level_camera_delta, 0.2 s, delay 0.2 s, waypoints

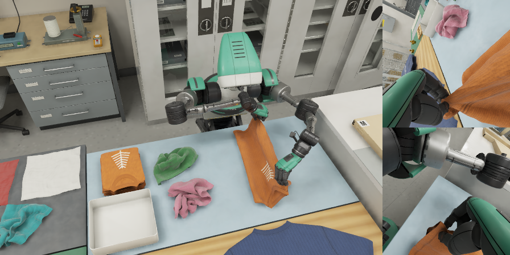R 340 1152 1198, -2 99 15, 97 -2 24, 0, tips 16 41 123, 17 56 124, 7 45 63, -10 43 56, -22 42 51. L 399 1149 801, 9 92 -37, 97 0 24, 0, tips 10 -49 120, 18 -58 125, 2 -58 126, -12 -51 121, -28 -53 109. Base. Camera 2077, 0 71 70, 100 1 0

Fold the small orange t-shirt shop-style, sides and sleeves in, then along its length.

R474481496500500500500t504531482i506469481m500500500r500499500l500500500 L475481492501500500500t510474485i502520491m502511494r500498500l500499500
